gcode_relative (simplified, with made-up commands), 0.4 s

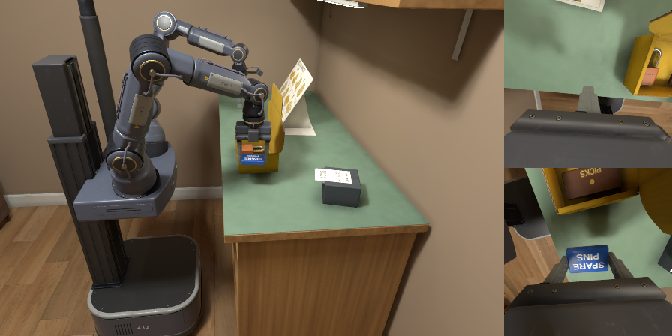R 461 -206 114, 0 -1 -100, 99 -13 0, 74. L 459 237 142, 0 0 -100, -1 -100 0, 0. Base. Camera 330 -1160 626, 12 86 -50, 99 -12 2

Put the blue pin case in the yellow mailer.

T1 G91 G1 X12.4 Y96.8 Z13.0 A0.1 B0.2 C3.4 S64.0
